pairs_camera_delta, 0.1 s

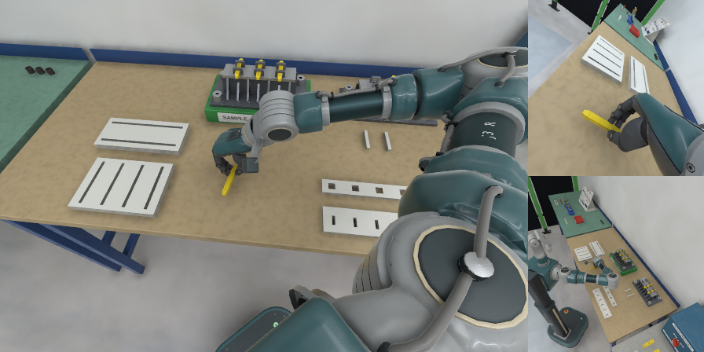R -78 -15 613, -1 55 83, -95 -27 17, 7, tips 15 35 124, 24 56 125, 6 57 125, -10 42 56, -22 42 51. Base. Head -35 56. Camera 547, 0 -56 -83

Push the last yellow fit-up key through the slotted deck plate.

position x=+17 y=-12 z=-4 rotation rx=-0.1 ry=+4.1 rz=+6.0 grip=-7 thumb thumb_x=+3 thumb_y=+23 thumb_z=-9 index index_x=-3 index_y=-11 index_z=-5 middle middle_x=-1 middle_y=-9 middle_z=-4 ring ring_x=+0 ring_y=+0 ring_z=+1 little little_x=+0 little_y=+0 little_z=+0 | base forward=+0 left=+0 turn_left=+0.0
